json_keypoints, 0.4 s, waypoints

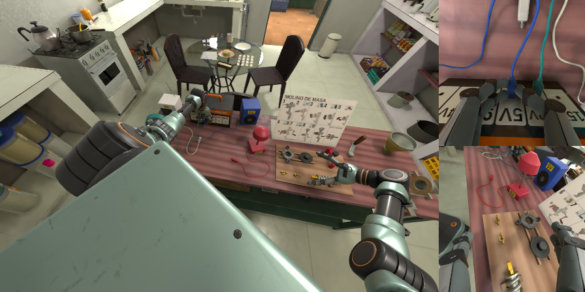R 626 -78 146, 0 77 -64, 92 25 30, 126, tips 0 -75 146, 12 74 147, -12 74 147. L 531 574 68, 19 11 -98, -52 85 0, 9, tips 0 13 145, 12 -13 146, -12 -13 146. Base. Camera 106 51 772, 40 38 -83, 68 -73 0
{"right": {"points": [625.7, -170.2, 223.5, 558.5, -96.6, 124.5, 693.1, -60.2, 167.9], "thumb": [0.0, -74.9, 145.6], "index": [11.5, 73.6, 146.7], "middle": [-11.5, 73.6, 146.7]}, "left": {"points": [508.8, 560.4, 185.1, 523.6, 586.1, 67.9, 538.6, 561.4, 68.0], "thumb": [0.0, 12.9, 144.5], "index": [11.5, -13.2, 146.0], "middle": [-11.5, -12.9, 146.2]}, "base": [0.0, 0.0, 0.000]}

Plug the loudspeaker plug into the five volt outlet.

{"right": {"points": [625.5, -170.7, 223.3, 558.2, -97.2, 124.3, 692.9, -60.7, 167.7]}, "left": {"points": [509.4, 560.4, 185.3, 523.0, 588.3, 68.2, 540.7, 559.3, 68.2], "thumb": [0.0, 16.1, 144.9], "index": [11.5, -15.8, 146.3], "middle": [-11.5, -15.5, 146.6]}, "base": [-0.2, -0.1, 0.000]}
